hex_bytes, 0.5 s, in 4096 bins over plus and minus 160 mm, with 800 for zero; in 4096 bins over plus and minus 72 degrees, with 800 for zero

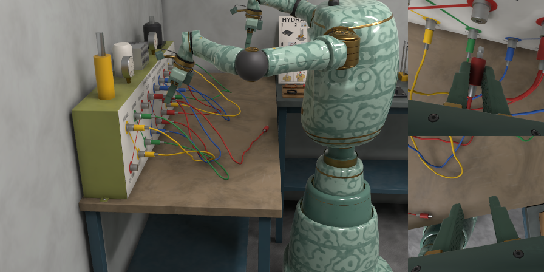R 169 472 2095, -17 98 2, 12 0 99, 34. L -137 533 1605, -42 90 5, 12 0 99, 16. Base. Camera 1586, -1 39 92, 100 3 0

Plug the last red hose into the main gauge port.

800800800800800800B208318038B9800800800FFF800800800
